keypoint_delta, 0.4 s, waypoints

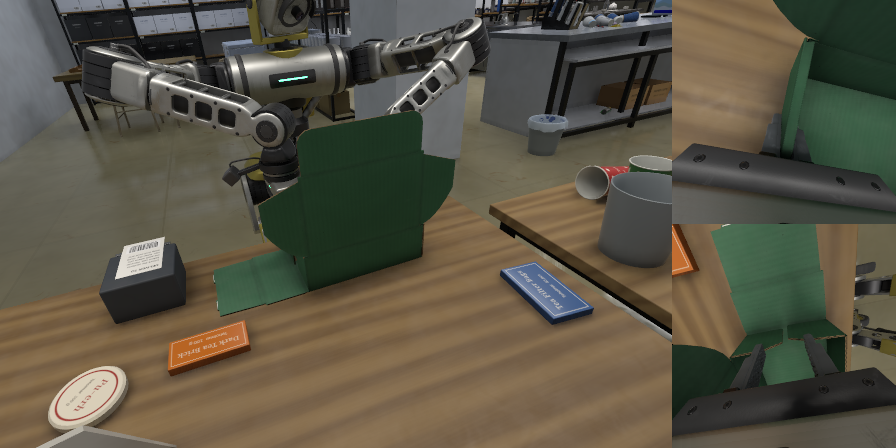R -112 362 582, 1 100 0, -37 0 93, 54. L 111 422 668, 16 90 -41, -93 0 -36, 9. Base. Camera 448, -4 51 86, 100 8 0

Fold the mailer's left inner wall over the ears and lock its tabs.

R500507499499500502499499502 L504522499504501505496501502 B500500500
